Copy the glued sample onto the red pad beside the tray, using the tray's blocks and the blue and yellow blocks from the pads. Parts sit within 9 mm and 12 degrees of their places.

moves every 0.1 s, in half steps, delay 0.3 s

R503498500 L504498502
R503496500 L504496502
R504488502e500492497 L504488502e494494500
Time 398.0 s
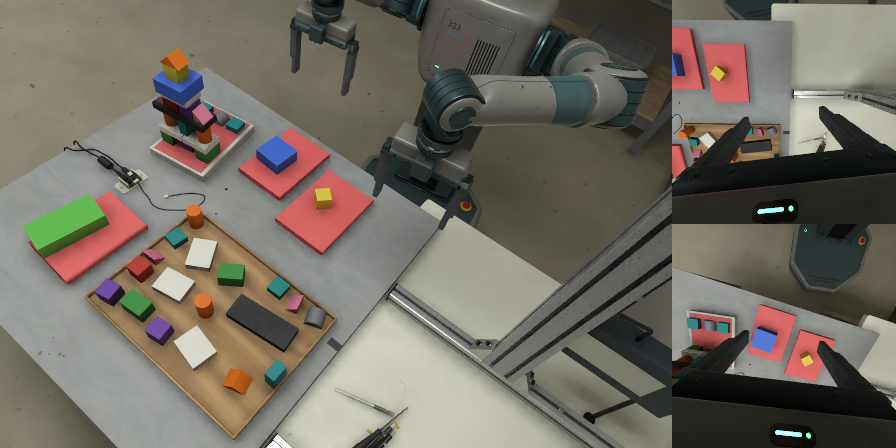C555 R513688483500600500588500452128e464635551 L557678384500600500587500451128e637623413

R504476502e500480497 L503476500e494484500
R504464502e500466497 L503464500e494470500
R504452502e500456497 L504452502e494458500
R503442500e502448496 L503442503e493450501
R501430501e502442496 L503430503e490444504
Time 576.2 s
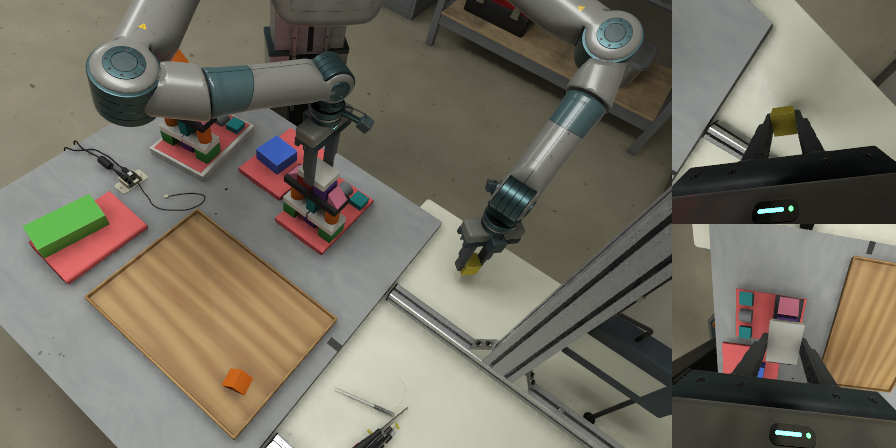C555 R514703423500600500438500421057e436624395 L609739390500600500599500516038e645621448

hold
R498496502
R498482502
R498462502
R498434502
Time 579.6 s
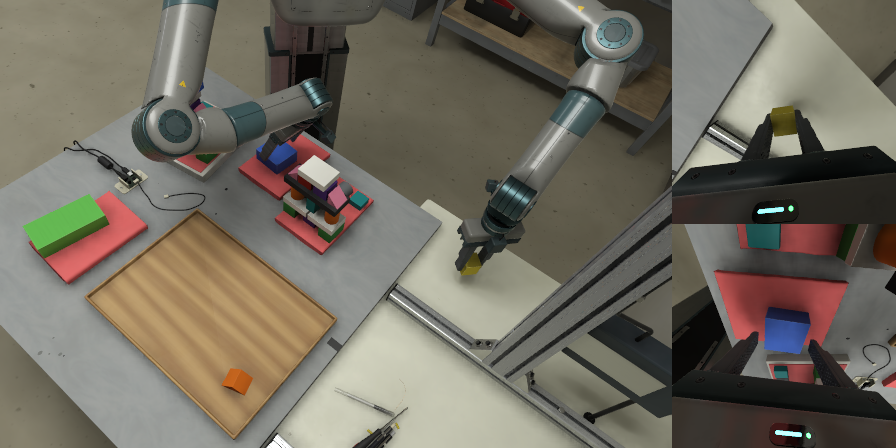C555 R488736472469591528433500426094e442658404 L609739390500600500599500516038e645621448

hold
hold
R500500500498500500460
R498500500498500500460
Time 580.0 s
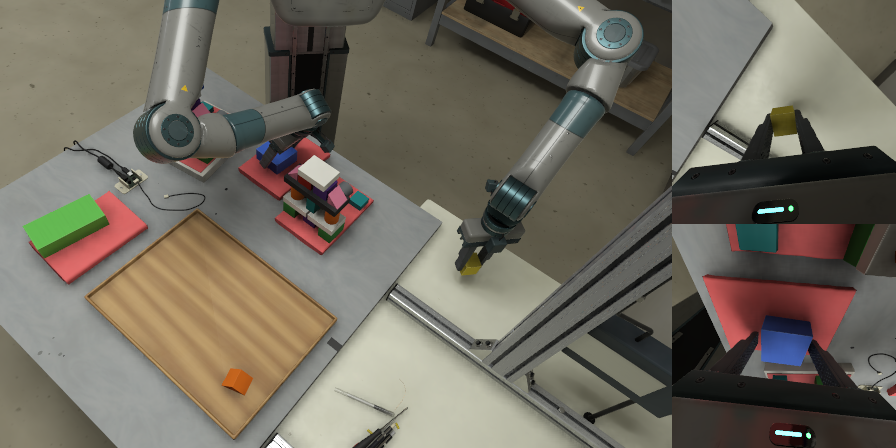C555 R488744472469591528433500426094e442661406 L609739390500600500599500516038e645621448

R498498502500500500460
R498500502500500498490
R498500502500500498490
R498498502500500500490
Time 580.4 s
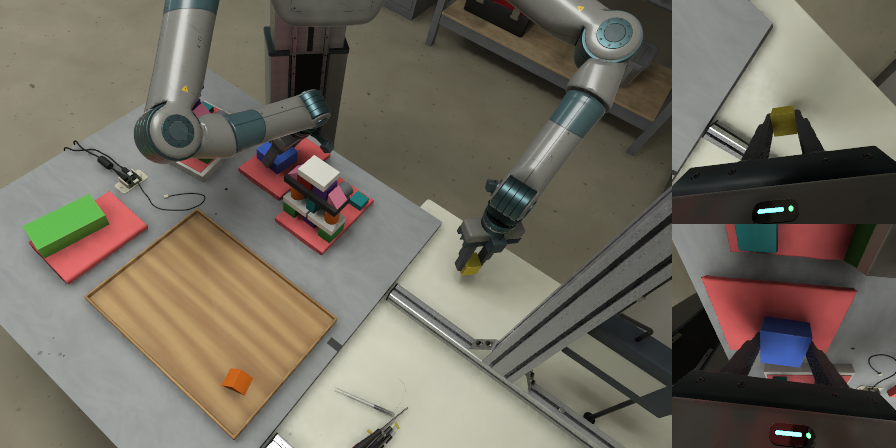C555 R488744472469591527433500426077e442661406 L609739390500600500599500516038e645621448

R498496502
R500484502
R500466500
R500442500
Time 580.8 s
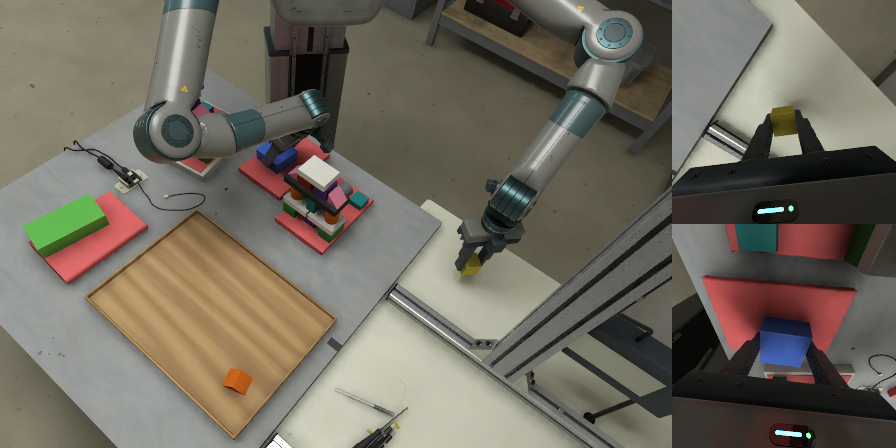C555 R488744472470591527433500426077e442661406 L609739390500600500599500516038e645621448

R498422500
R498402500500500500500e506444473
R502386498e512430468
R505372491e519416465
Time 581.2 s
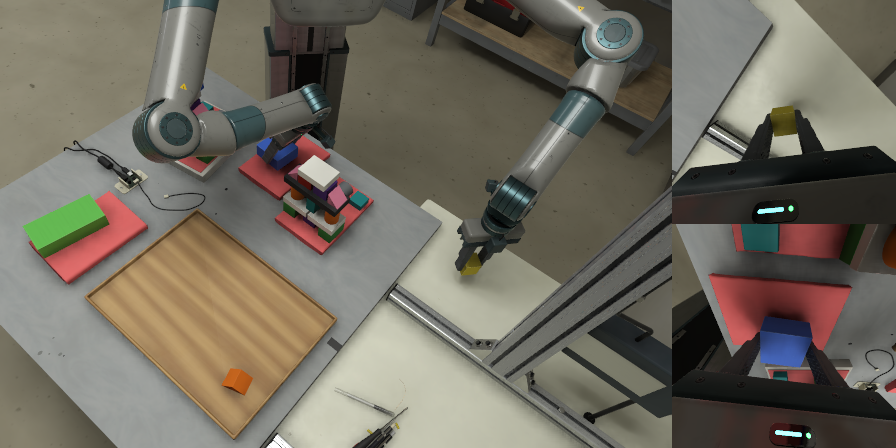C555 R488739472470591527433500426077e442659405 L609739390500600500599500516038e645621448

R510366485500498500500e521406465
R517366474500496502500
R523370461
R531378445502496502500
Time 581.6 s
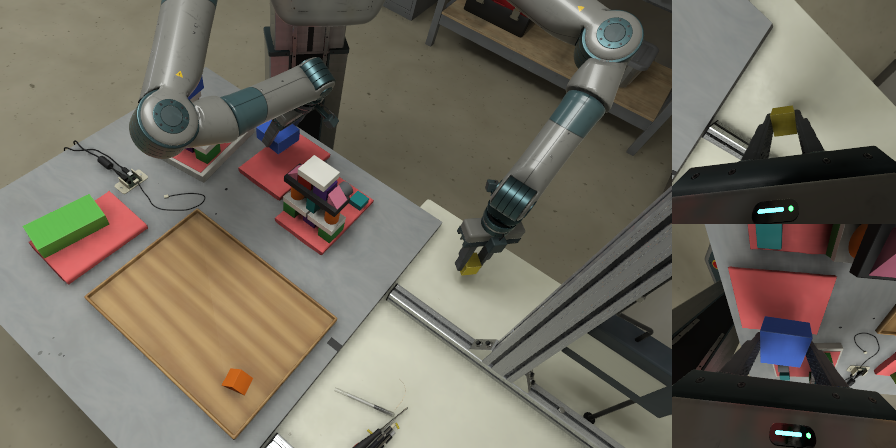C555 R489721471470592527433500426077e444650400 L609739390500600500599500516038e645621448

R537388432502496500500
R545406417502496500500
R551426402500496500500
R557450389500496500500
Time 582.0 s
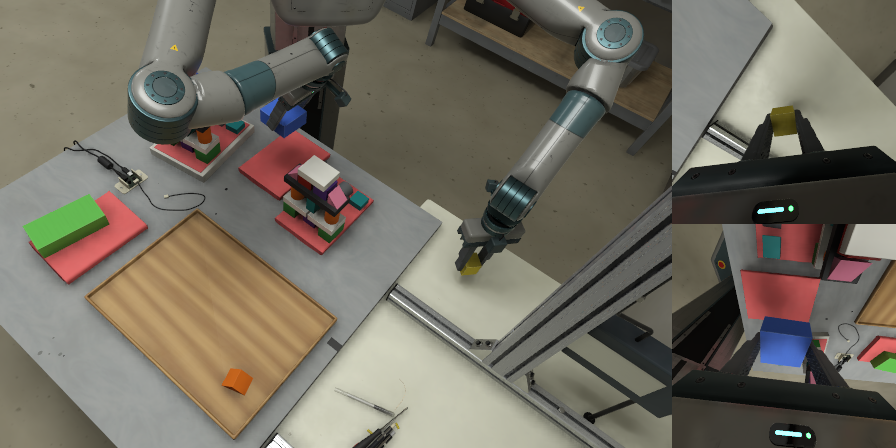C555 R493700464469591526435500424077e447633395 L609739390500600500599500516038e645621448

R561470383
R561486383498496500500e520474497
R557494389498496500500e524478497
R551500402
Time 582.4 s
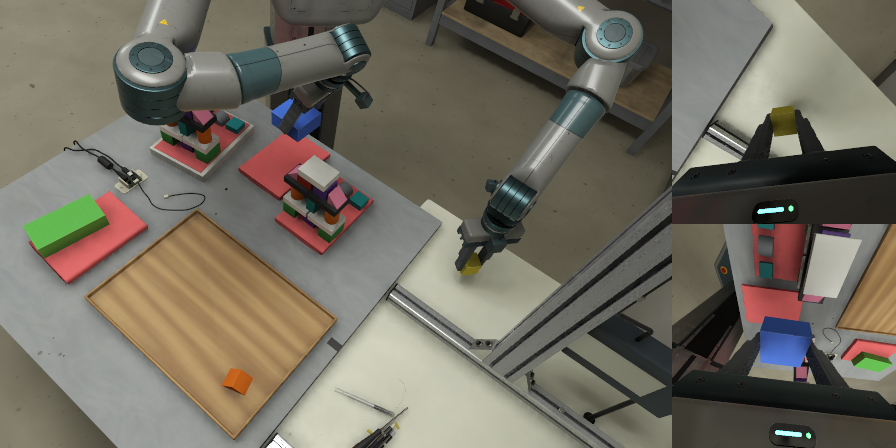C555 R500689450469591526436500423077e447620393 L609739390500600500599500516038e645621448

R543506417
R532512437
R522516457
R513514476
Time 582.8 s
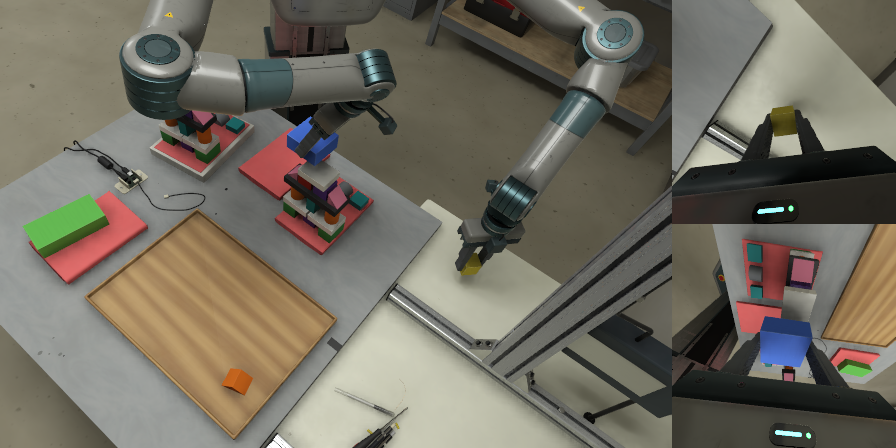C555 R510688432468591526438500422077e450616393 L609739390500600500599500516038e645621448

hold
R500502498
hold
hold
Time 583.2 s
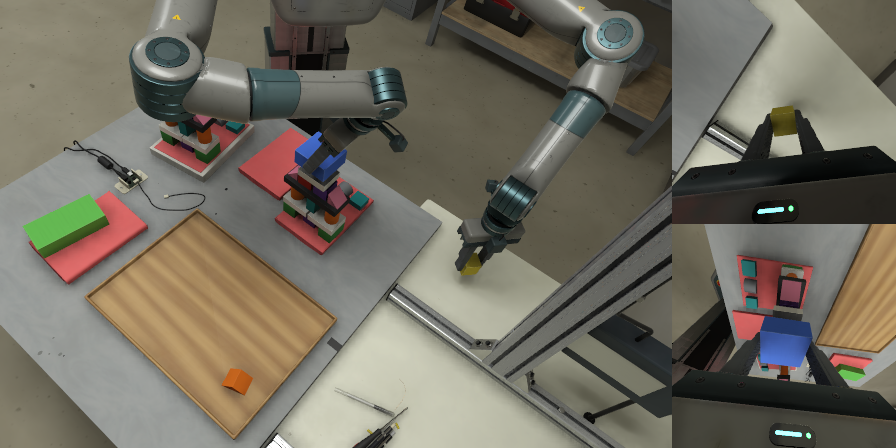C555 R515690423468591526438500422077e453617393 L609739390500600500599500516038e645621448

hold
R496514503500498500500
R496528503
R497534505
R496528503
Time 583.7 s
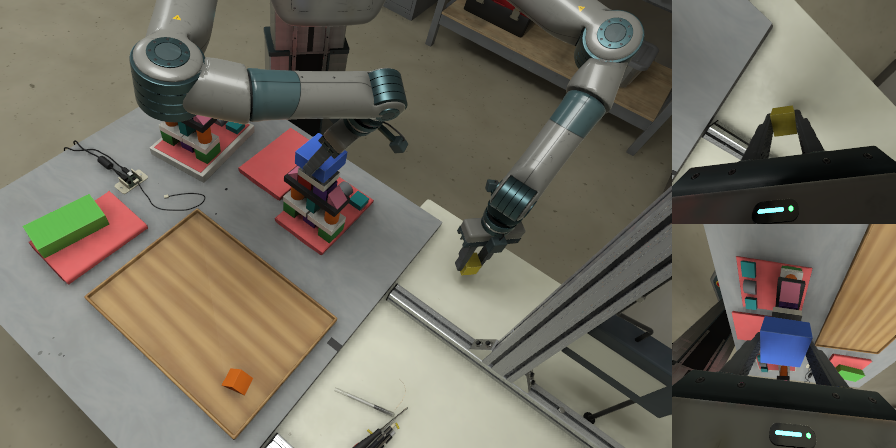C555 R515690423468591525438500422077e453617393 L609739390500600500599500516038e645621448

R498518502
hold
R498504502
R498500502500500500515
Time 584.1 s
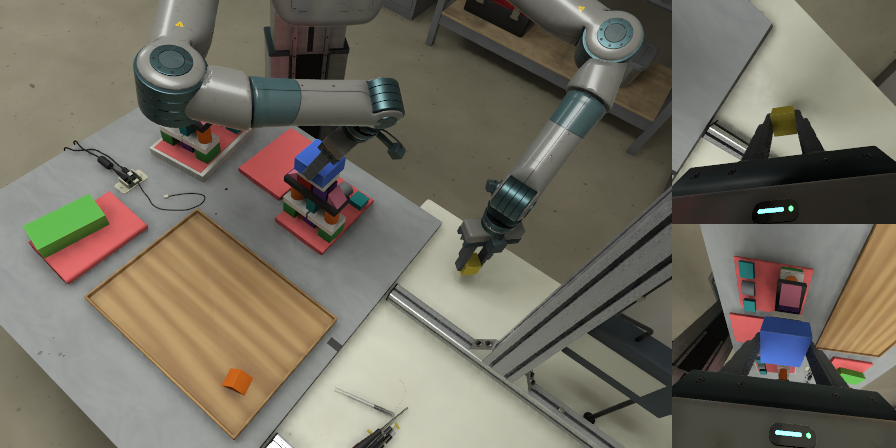C555 R515695423468591525439500421077e454620393 L609739390500600500599500516038e645621448

hold
hold
hold
hold
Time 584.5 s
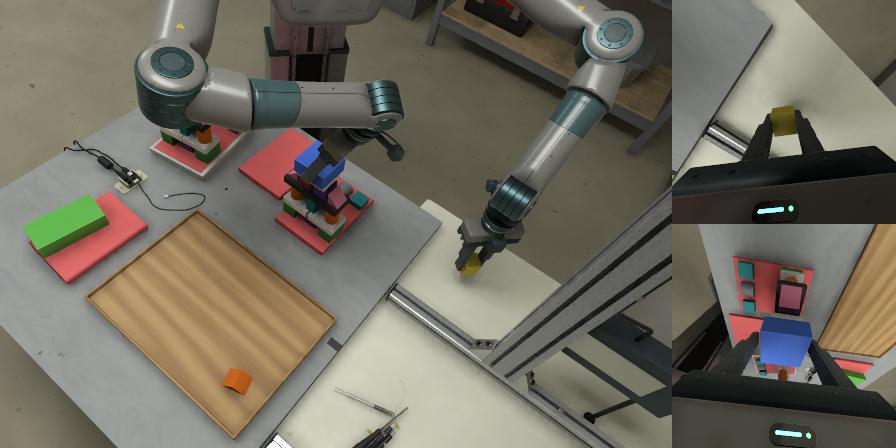C555 R515696423468591525439500421092e454621393 L609739390500600500599500516038e645621448

hold
L498494502
L496482503
R496496501 L492464503
R496482501 L481444509500498500500
R496464503 L468428515500494502500
R498442502 L446414519500488500500
R496424499500500498500 L429408526502482500500e492444489
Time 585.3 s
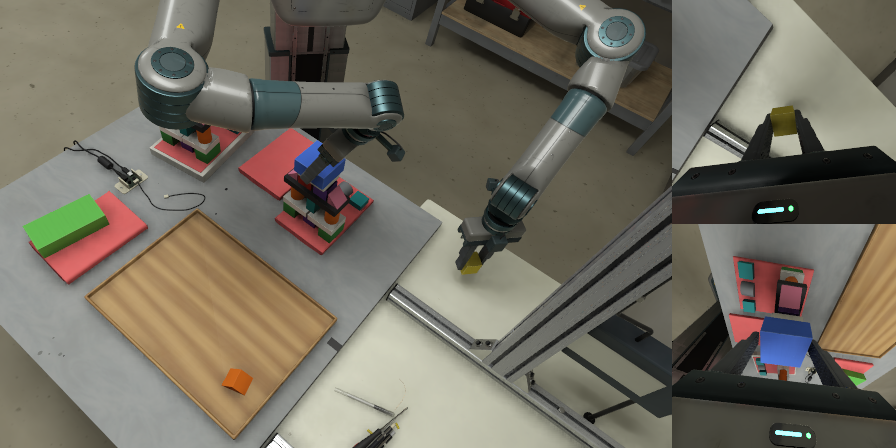C555 R515696423468591525439500421092e454621393 L609738390500600499599500516038e646620449

R489412477497500496500 L410406533502476500500e481440482
R477412453497498494500e468414500 L398410536502474500500e477442479
R465440420492496489500e442424504 L388416540502472500500e468450472
R457476393488494484500e422450507 L385422542502472500500e461454469
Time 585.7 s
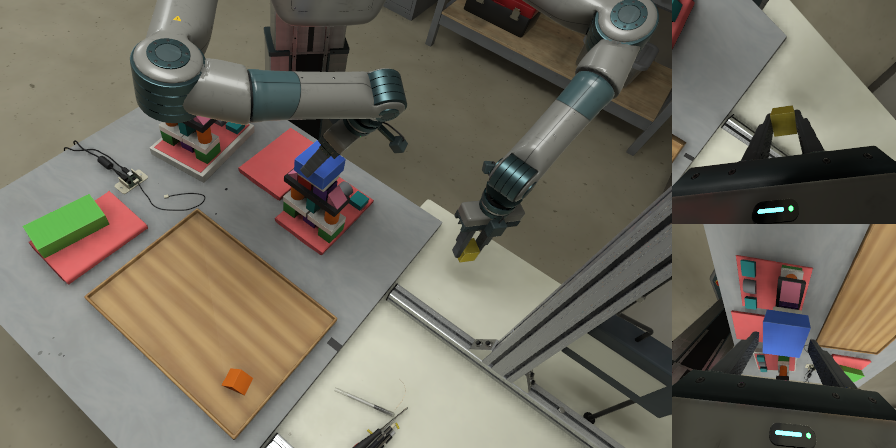C555 R515691423468591525439500421092e453617393 L604727392500600499598500520038e647612449

R451512378483492478500 L383426542502470502500e453454464
R450536372480490474463 L381428543500470502500
R450550372478490473500 L379430545500472502500
R452556373478488471500 L379430545500472500500
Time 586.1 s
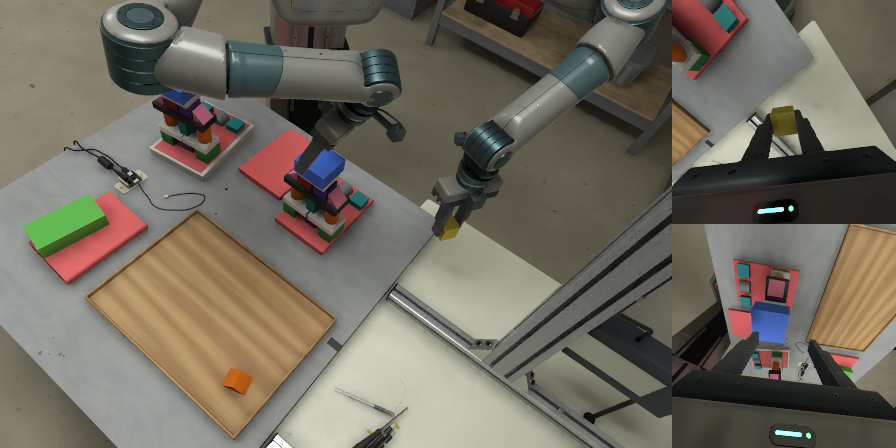C555 R511678412472594521440500420092e445605393 L585712398500600499593500536038e643603445

R455558375478488471500 L381432545502472500500
R455560377480488470500 L381432545502470500500
R455560377480490470500 L381434545502470502500e416456459
R457562377480490470500 L381434545500472502500e416454463
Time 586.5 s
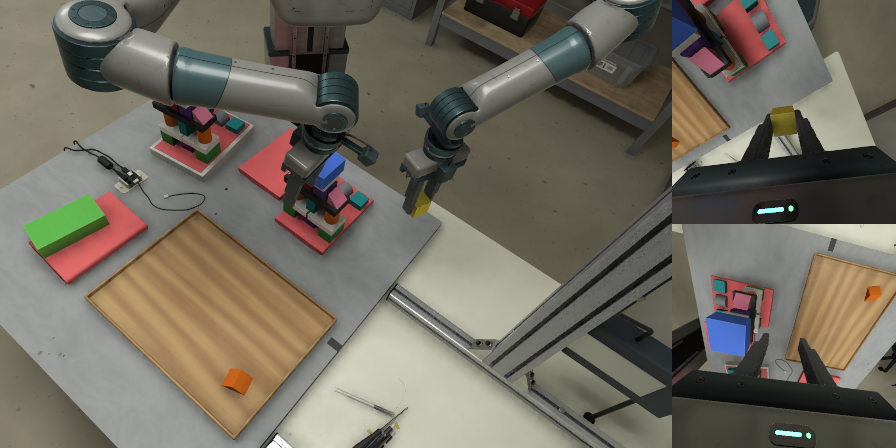C555 R503685391486598510444501417055e429608395 L566700405500600499586500551038e634595440

R457560377480490468500 L379434545500472502500e408454464
R457560377480490468500 L379436545500472500500e405458467
R457560379482490468500 L381444545500474500500e401460469
R457560379482490468500 L387454544500476500500
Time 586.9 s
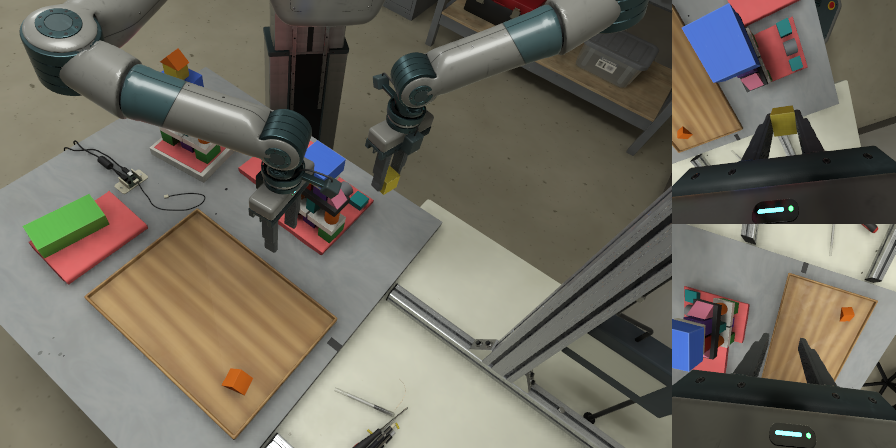C555 R496695371502600500450501414055e415615400 L547690411500600500576500564038e621587433

R459562380482490468500 L397470540500482502500
R462566382482490468500 L412486534500488502500
R464574388482490468500 L439506527
R467580393482490468500 L462518517
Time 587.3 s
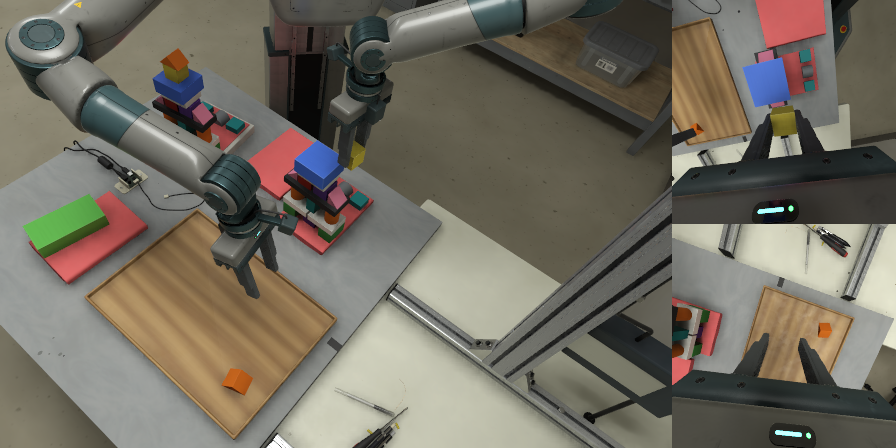C555 R489705351519598492455501411055e407623404 L527681418501600500566500575038e605580428

R471588405484492470500 L483518510
R475592421486492474500
R482592442489496479500
R489586461492498487500
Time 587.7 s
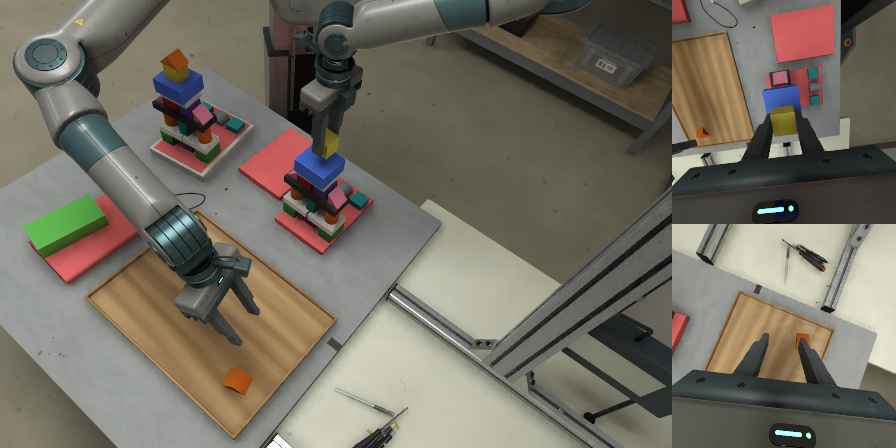C555 R482716333536592485461501408055e405634407 L515680422500600500562500578038e594580425

R495572478
R499554490
R502532498
R500516502498500500500
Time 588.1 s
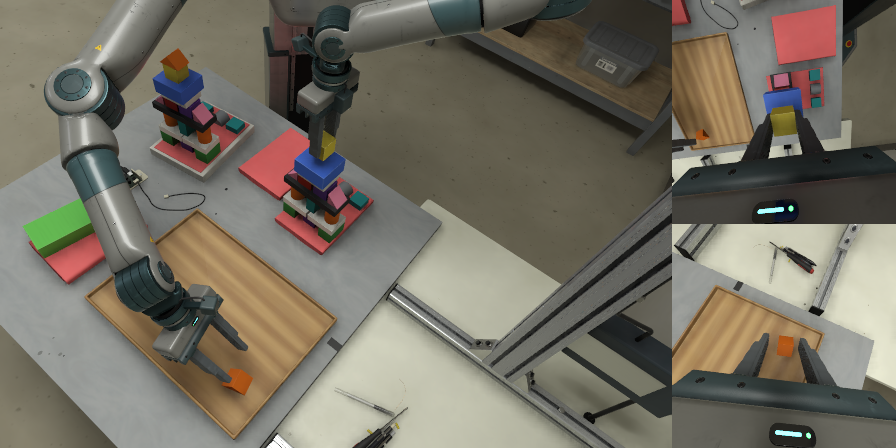C555 R479729322548586482464501407055e412646408 L514682423500600500562500578038e593581424

hold
hold
hold
hold
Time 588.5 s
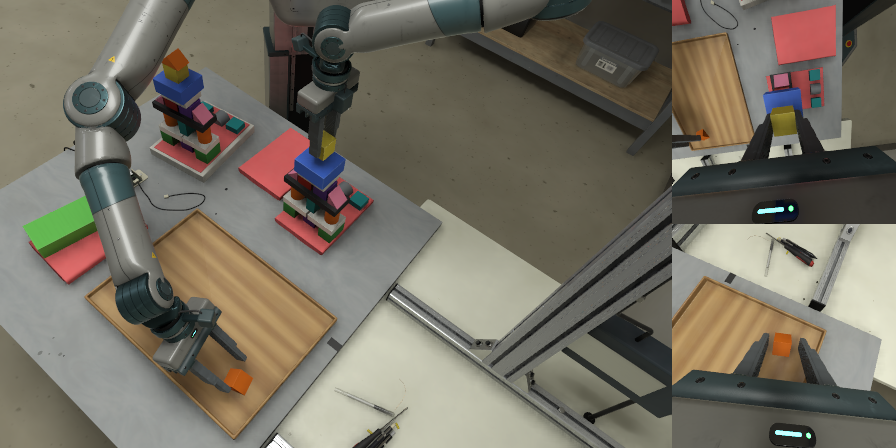C555 R478738319549585481464500407055e417651408 L514682423500600500562500578038e593581424

hold
R505494503
L505500503
R505494503
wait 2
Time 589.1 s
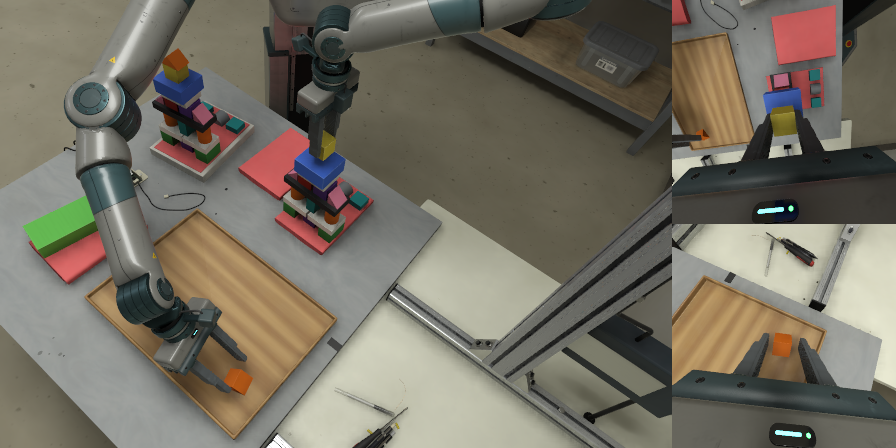C555 R478738319550585481464500407055e417651408 L514682423500600500562500578038e593581424

R503496504 L503514504500498500500
L503528504
L501534504
L500528502
L500518502
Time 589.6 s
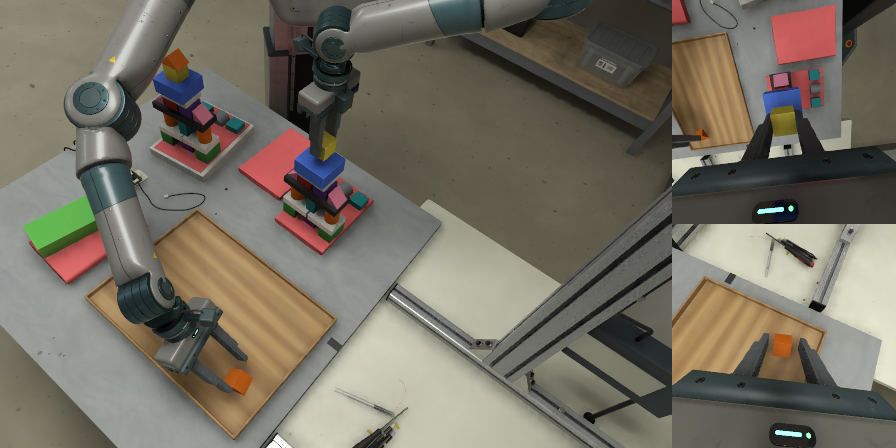C555 R479738319549585481464500407055e417651408 L515682423500600500562500578038e593581424

hold
L502504502
L502500502500500500515
L502500502
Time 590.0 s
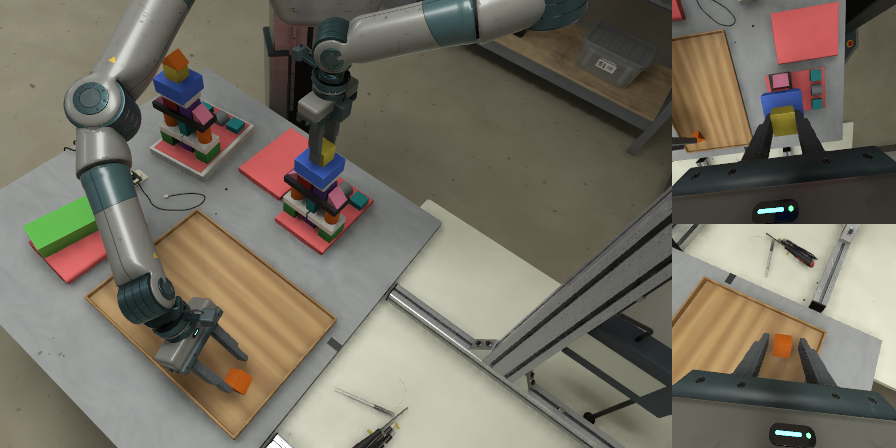C555 R479738319549585481464500407055e417651408 L515687423500600500561500579038e592585423

hold
hold
L501496504
L501482504
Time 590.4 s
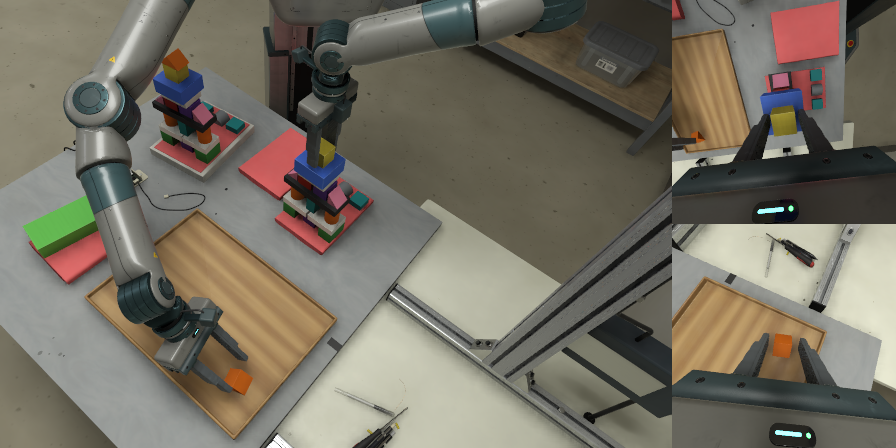C555 R479738319549585481464500407055e417651408 L515688423500600500561500579053e592585423

L501464504e501478506
L502442502e508458513
L506424501e517450518
L531418492
L562422481
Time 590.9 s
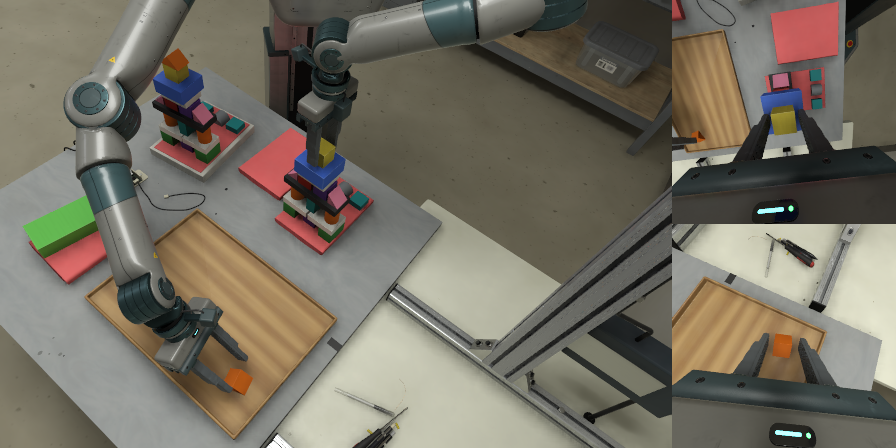C555 R479738319549585481464500407055e417651408 L515686423500600500561500579053e592584423

L597440471
L618460464500500500540
L630476460500500500540e617502546
L633486457500500500540e614508549
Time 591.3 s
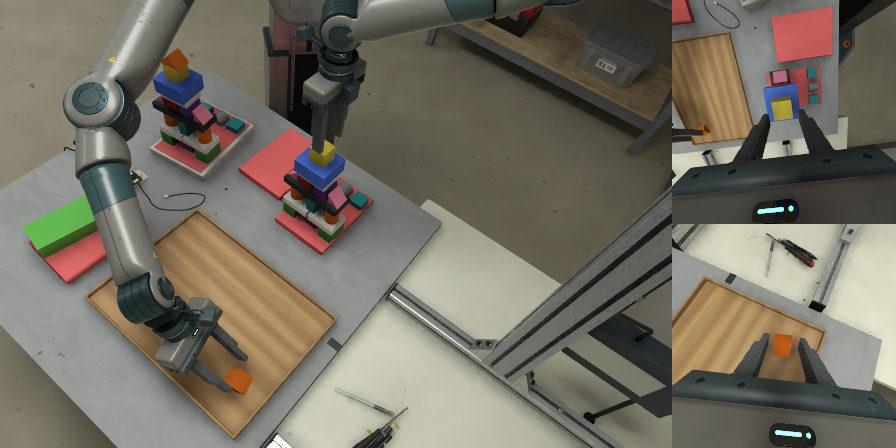C555 R478738319550585481464500407055e417651408 L518674421500600500561500579053e598576427

L635492457500500498521e608512552
L635496457e602518553
L635500457e596522553
L635500457e590526554
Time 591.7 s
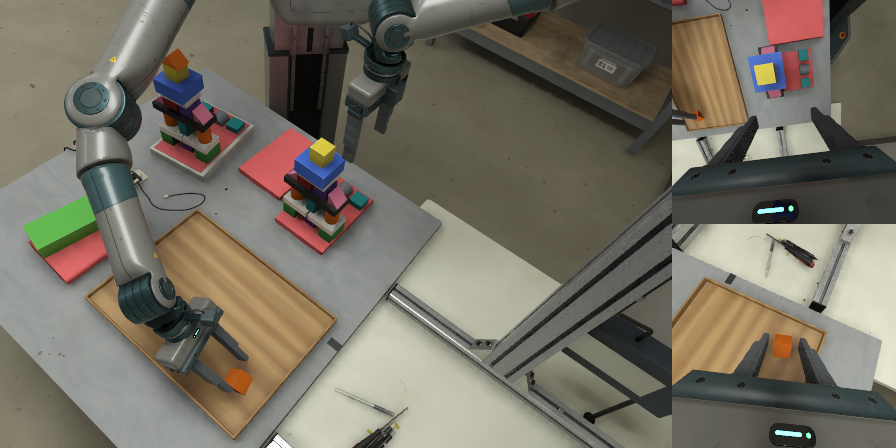C555 R479738319549585481464500407055e417651408 L538669415499600500561500579098e616575435

L637502457e582524555
L635504457e574526552
L629506458e565524550
L624508461e554524543
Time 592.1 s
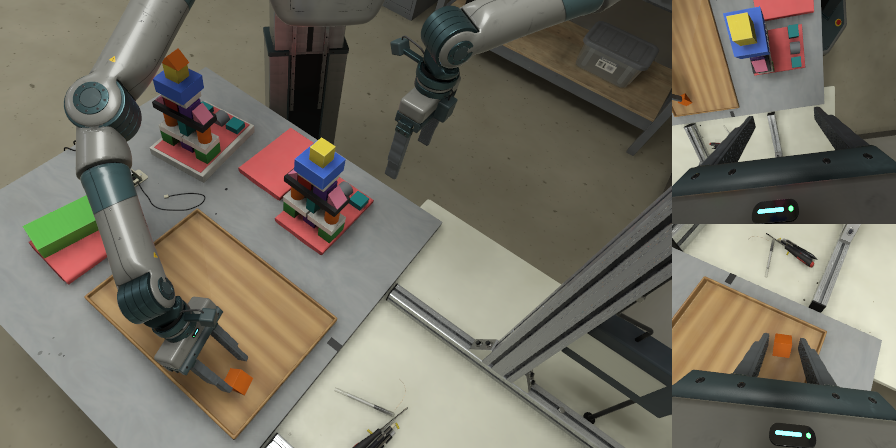C555 R479738319549585481464500407055e417651408 L559669407500600500562500579110e633577444

L608510465
L593510471
L570514478
L548516485
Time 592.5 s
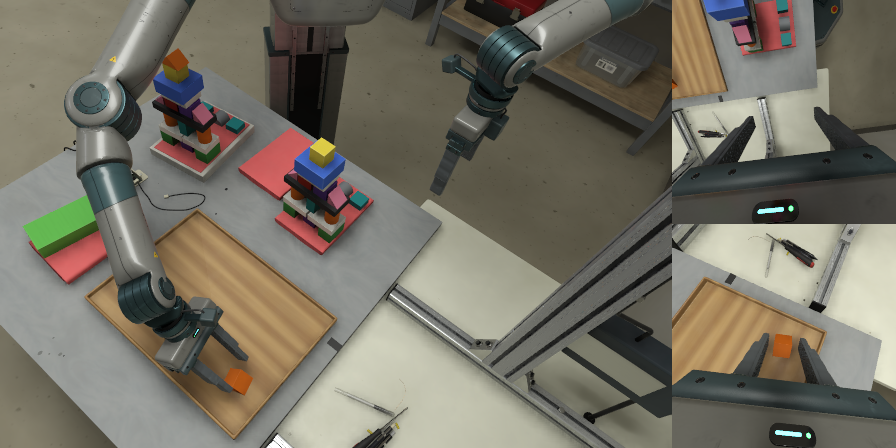C555 R479738319549585481464500407055e417651408 L580670400500600500562500579110e645581452

L527512492
hold
L504500501500500500500
hold
